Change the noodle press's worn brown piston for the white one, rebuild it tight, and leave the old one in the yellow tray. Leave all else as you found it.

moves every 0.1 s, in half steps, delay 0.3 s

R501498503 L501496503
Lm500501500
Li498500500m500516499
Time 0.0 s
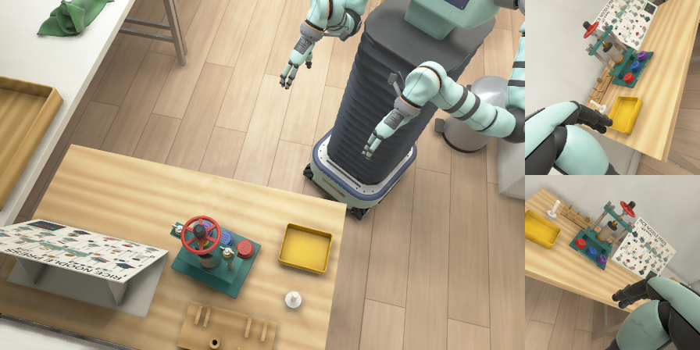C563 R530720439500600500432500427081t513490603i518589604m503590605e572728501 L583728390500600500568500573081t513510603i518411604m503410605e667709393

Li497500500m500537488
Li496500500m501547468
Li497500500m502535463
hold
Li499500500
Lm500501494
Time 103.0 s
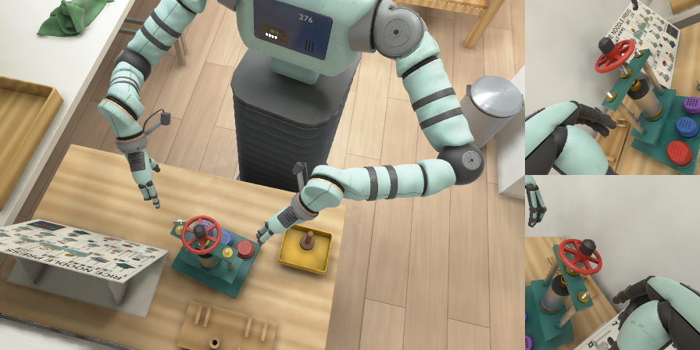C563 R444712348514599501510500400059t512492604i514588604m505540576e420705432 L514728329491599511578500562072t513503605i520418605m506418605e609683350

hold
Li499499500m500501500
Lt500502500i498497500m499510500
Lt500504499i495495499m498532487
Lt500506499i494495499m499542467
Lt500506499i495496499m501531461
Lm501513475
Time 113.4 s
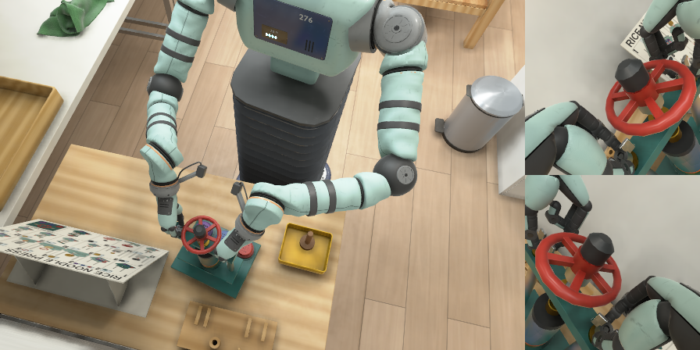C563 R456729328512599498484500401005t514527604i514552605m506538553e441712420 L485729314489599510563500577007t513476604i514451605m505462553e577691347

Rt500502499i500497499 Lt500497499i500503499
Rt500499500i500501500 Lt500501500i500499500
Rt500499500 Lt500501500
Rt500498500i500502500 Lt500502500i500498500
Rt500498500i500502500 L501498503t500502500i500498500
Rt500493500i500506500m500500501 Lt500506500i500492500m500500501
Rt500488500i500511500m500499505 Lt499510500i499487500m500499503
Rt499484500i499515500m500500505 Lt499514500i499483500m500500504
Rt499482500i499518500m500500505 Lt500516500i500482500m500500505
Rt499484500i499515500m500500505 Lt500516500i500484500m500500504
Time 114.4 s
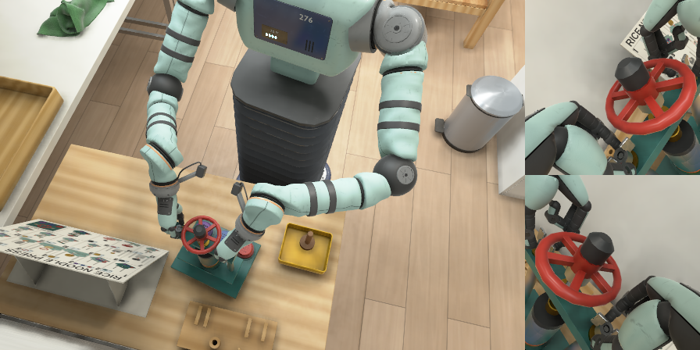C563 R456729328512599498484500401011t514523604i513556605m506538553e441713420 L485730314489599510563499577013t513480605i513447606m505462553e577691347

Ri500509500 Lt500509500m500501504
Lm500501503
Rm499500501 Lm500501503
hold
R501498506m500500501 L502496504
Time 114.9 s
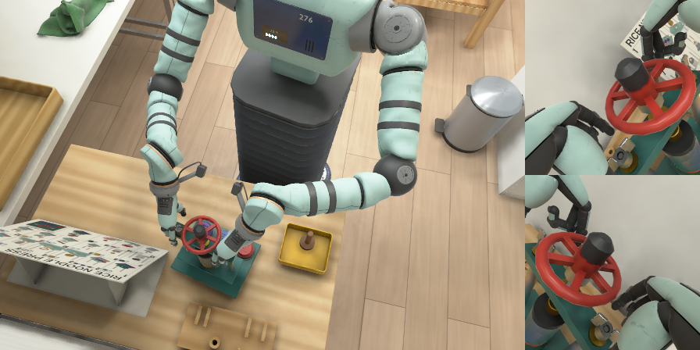C563 R456729328512599498484500401046t512500605i512579606m506537561e441713420 L485729314489599510564500577047t513501605i513421606m505462560e577691347

R502496508 L504498505
R499486509497500498500 L507496507501500506500
R496476509495500494500 L508496506503500509500
R495472514494500491500 L509496504503500509500
R496476519496500492500 L507494505502500511500
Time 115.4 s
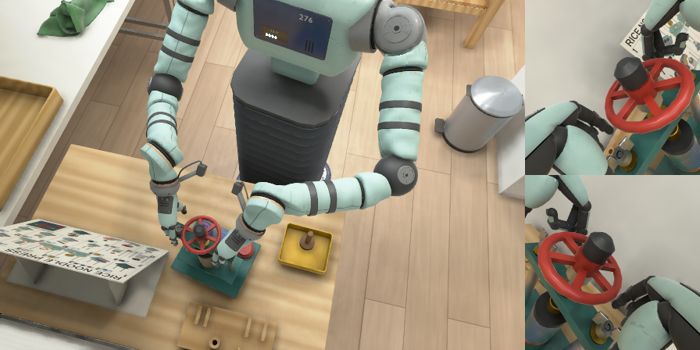C563 R456729329512599497484499401047t513499604i513580606m505537562e441713421 L486730315488599510564500577047t513502605i513421606m505463562e577691347

R500484529496500492500 L507496505502500511500
R504490537496500492500 L507496505502500508500
R506496541496500495500 L508496506501500506500
R507502539498500496500e506522531 L507496507501500506500
R508510527 L504496508
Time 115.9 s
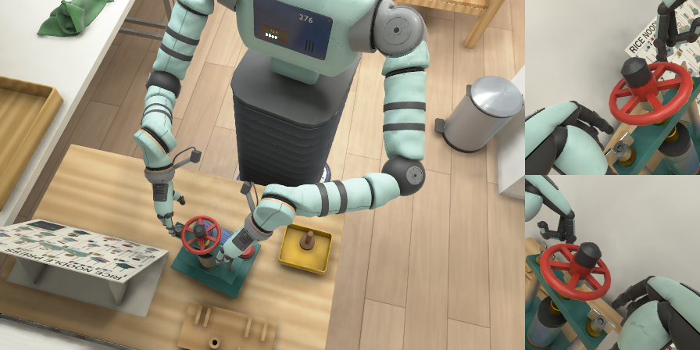C563 R456724334520598493484496401047t512499604i513580606m505537562e438715425 L487729316479597512563504577047t513502605i513421606m505463562e583693349

R510516514499500497500 L505498506
R507518507 L505498506
R505516506 L504498508502500501500
R509508504499500494500 L501498513505500503500
R514506500500500490500 L498498518507500507500
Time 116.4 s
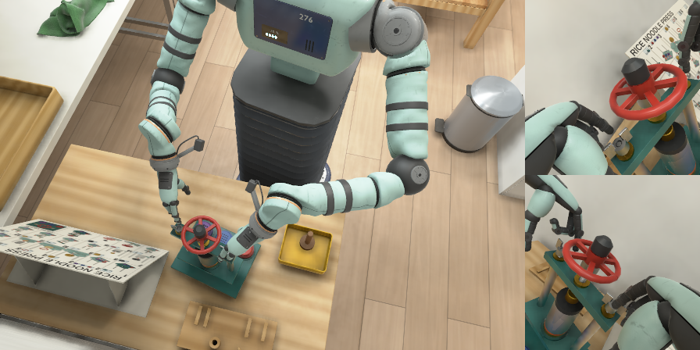C563 R458727341523597491484494402047t512499604i513580606m505537562e440720433 L489729317476596513563506577047t513502605i513421606m505463562e586694349

R516504494500498486500 L495498521508500510500
R518504488499498484500i502497501 L497498525508500510500
R512506479499498487500 L504498527505502506500
R504504473500498490500 L508498527502502504500
R493496476499498497500 L516498526498500499500
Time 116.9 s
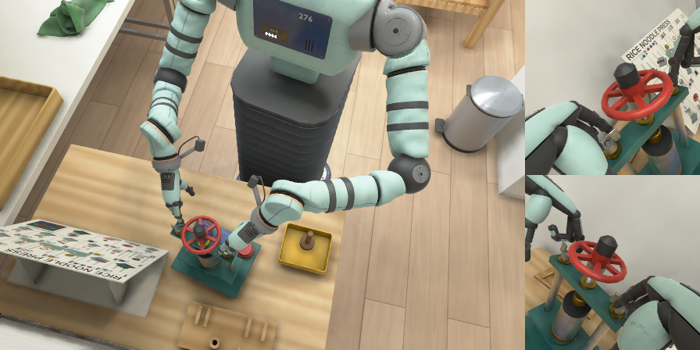C563 R461728341530595489483494402048t512499604i511582605m505537562e441721434 L488729321470594518563505578047t513502605i513421606m505463562e587696351

R483496479501500506500i500503499 L524496521494500491500
R476496489504502512500i500504499 L528496512489500485500
R472496498505502518500i499505498 L529498500485498483500i500505501
R474496509503502521500i498505499 L522498489487498484500i499506500
R479498517503502521500i498504499 L516498480489498485500
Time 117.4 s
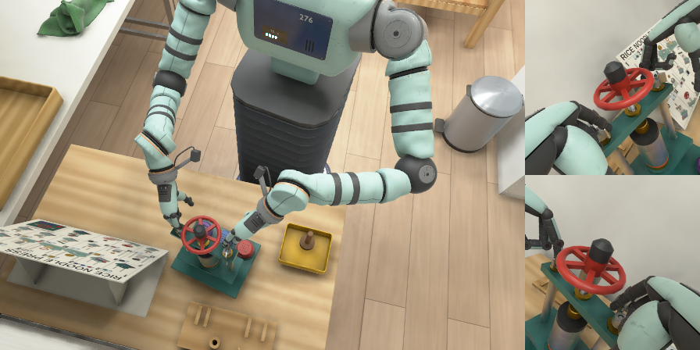C563 R459729334532594489484494401045t512499605i514576606m505537562e441719430 L492729327472595516563505577049t513502605i513417605m505463562e591698352

R486498524503502517500 L508498474491498489500
R494498530503502514500 L498498472495500494500
R505498532i498498500 L486498474500500500500i498499500
R512498528501500498500i498496501 L479498481505500506500i498497500
R520498521500498490500i499494501 L474498492511500512500i498496500
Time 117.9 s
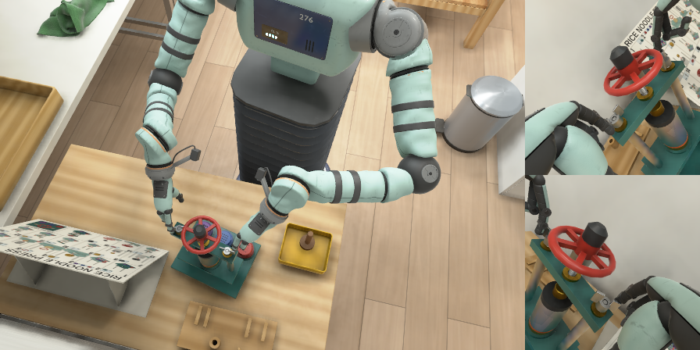C563 R454729338516598492484494402049t512499604i513584604m505537562e438718430 L497729322485599506563506577045t513501605i514424605m505463562e592695350

R525496513497498483500i500493501 L473496501513500516500i499495499
R528498502496500481500i501492502 L475496512513500516500i500495499
R527498492496498481500i502493502 L480498522513502516500i501494499
R521498483496498481500i503495501 L490498529510502514500i502495500
R514498476497498483500i503498501 L499498530506500509500i503498500
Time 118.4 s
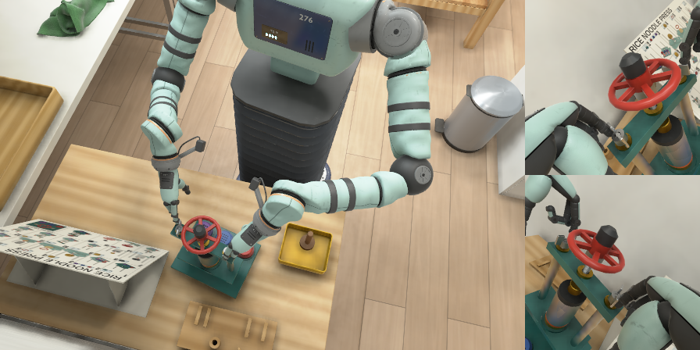C563 R459729342524597491483495402048t512499605i510581604m505537562e440721435 L490729319475596515563505578046t513501605i510423605m505463562e587695350

R504498473498498489500i503501500 L509498530501500503500
R494498474i503503500 L518498527498502496500i503503501
R483496479499500504500i502505499 L524496519492500490500i502505501
R476496486501502513500i501507499 L528496509487500487500i502506502
R473496496502502518500i499508499 L528498498487500484500i500507502
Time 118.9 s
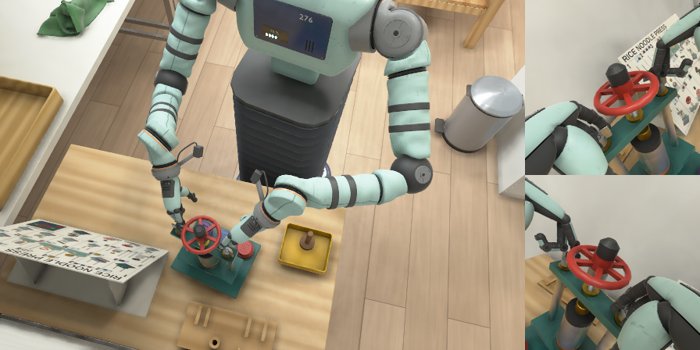C563 R462729337536593489484495401044t513499604i513573606m505537562e442721432 L489729326469593519563506578050t513502605i512415604m505463562e589698352

R474498506504502519500i499507499 L525498488487498484500i499507502
R479498517505502521500i499505499 L516498480489498485500i499506501
R483498525504502519500 L506496473491498489500i499504500
R492498529503502514500i498501500 L495496472i498501499
R503496531502500508500i498499500 L486498474502500501500
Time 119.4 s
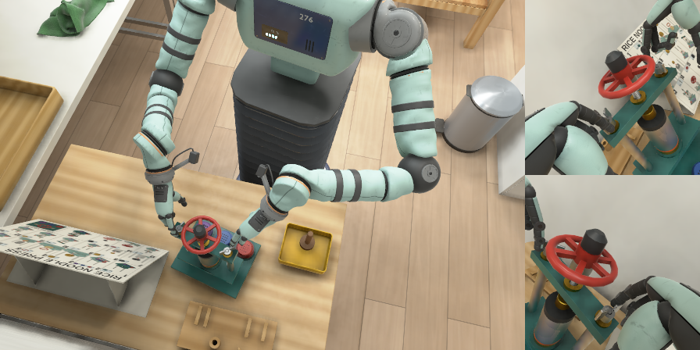C563 R455729335523597491484494401048t512499605i515581605m505537562e439718429 L496729325481598508563506577046t513501605i515421606m505463562e593696352

R511496530500500500500i497496501 L479498481507500507500i497496499
R520498524498500492500i497494501 L474498492509500511500i497494499
R527498514497500486500i498492501 L473498504511500515500i498493499
R528498505496498481500i500492502 L475498512513502516500i499493499
R526498494496498478500i502492502 L483498522513502516500i501493499
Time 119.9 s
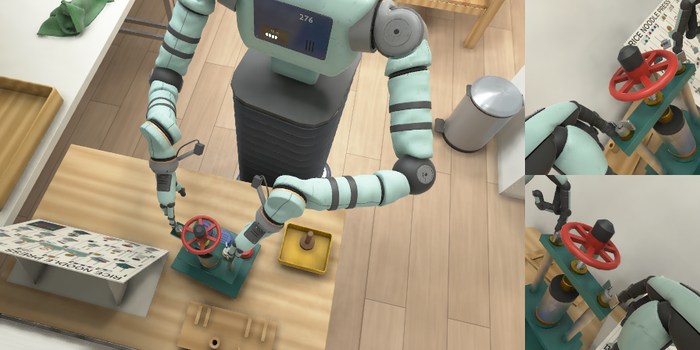C563 R456729342516598492483494402050t512499605i511586604m505537562e439720434 L492730318480598510563505577045t513501605i512425606m505463562e588695350

R523498484497498479500i503494501 L490498529510500514500
R516498477497498483500 L500496532506500509500i503498500
R505498472496498488500i503500500 L510498531501502503500
R494498474i503503500 L519498525496502495500i503503501
R486498478501500503500i502505500 L526498518492500490500i502505502
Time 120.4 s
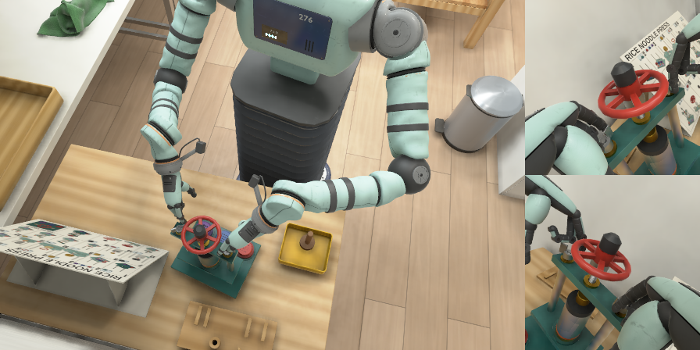C563 R462730339533594489483495402044t512499604i511574606m505537562e441721433 L488730324468593519563505578050t513502605i511415604m505463562e589698352

R477496484502500511500i501507499 L529496508489498485500i501507502
R473496494502500518500i500508499e495490487 L528496495485498483500i500508502
R473496504503502521500i499507499 L522498486487500484500i499508501
R475498515504502522500i499506499 L516498480489500485500
R484498520504502519500 L506498477492498490500i498503500
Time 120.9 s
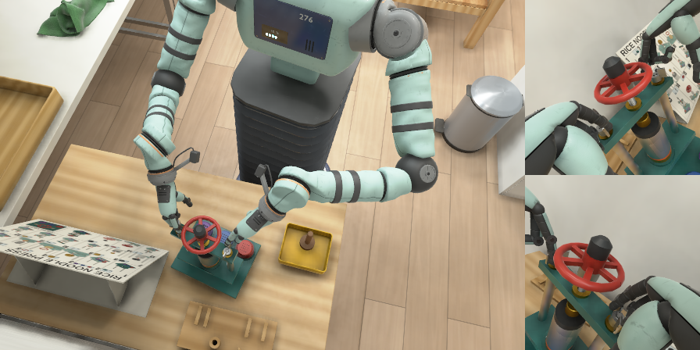C563 R458730334531595490484494401045t512499604i515576606m505537562e440719430 L494729327476596513563505577049t513501605i515417605m505463562e592698352

R491498520503502514500i498501500 L497498479496498495500
R496498519502502508500 L494498484i497499500e488488492
R501498516i497497500 L494498491i498497500
Ri497495501 L495498497i498496499
Ri497494501 Li499496499
